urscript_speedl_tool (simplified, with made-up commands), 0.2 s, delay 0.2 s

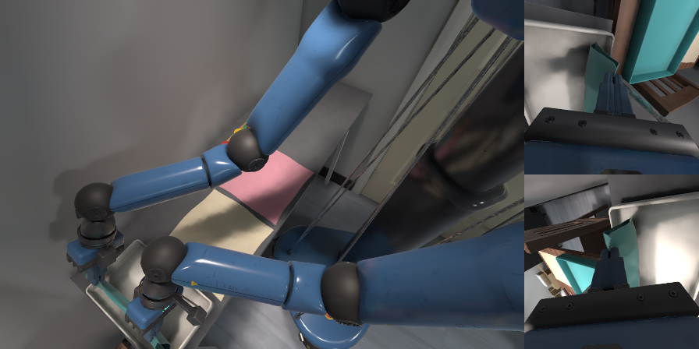R -396 622 133, -31 84 -45, 48 55 68, 2. L -241 622 23, -32 84 -45, -48 -55 -68, 2. Base. Camera 748, -1 83 56, 100 1 0

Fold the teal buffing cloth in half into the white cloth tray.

right: speedl(in_tool([0.003, 0.074, -0.004, 0.00, 0.00, 0.00]), a=5)
right: rq_move(252)
left: speedl(in_tool([0.003, -0.074, -0.004, 0.00, 0.00, 0.00]), a=5)
left: rq_move(245)
set_base([0.000, 0.000, 0.00])
